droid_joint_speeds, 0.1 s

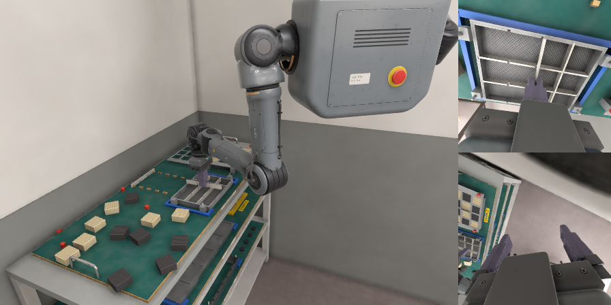R joints 121 22 -123 84 -73 30 149, 560 -173 399, 0 0 -100, 0 -100 0, 94. L joints -12 -6 26 112 5 -100 24, 316 386 55, -2 -3 -100, 82 -57 0, 2. Torso joints 535. Base. Camera -725 455 656, 90 -15 -41, -18 -98 -3

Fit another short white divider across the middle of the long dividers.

[0.00, 0.00, 0.00, 0.00, 0.00, 0.00, 0.00, 0.00, 0.00, -0.01, 0.00, -0.05, 0.00, 0.06, 0.00, 1.00, 0.000, 0.000, 0.000, 0.00]
